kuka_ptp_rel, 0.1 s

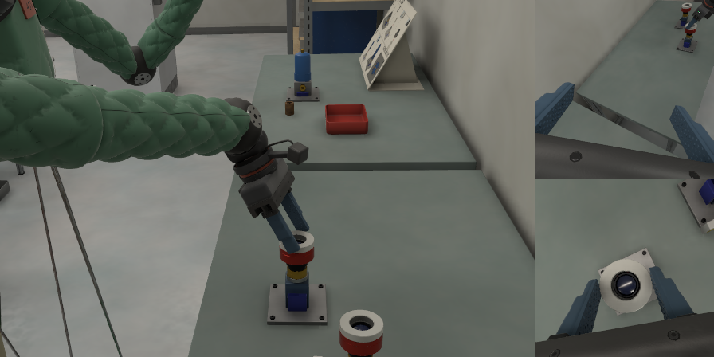R joints 37 89 -63 131 -139 67 87, 558 -524 141, 41 -24 -88, -51 -86 0, 56. L joints 36 33 -8 122 -94 86 -43, 699 180 461, 30 -82 -49, -92 -11 -38, 110. Torso joints 825. Camera 300 -1414 672, 21 88 -42, 97 -25 -3

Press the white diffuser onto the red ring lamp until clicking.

R: PTP_REL {A1 0.02, A2 -0.06, A3 0.02, A4 -0.02, A5 0.06, A6 0.05, A7 -0.03}
R: GRIP(80.3)
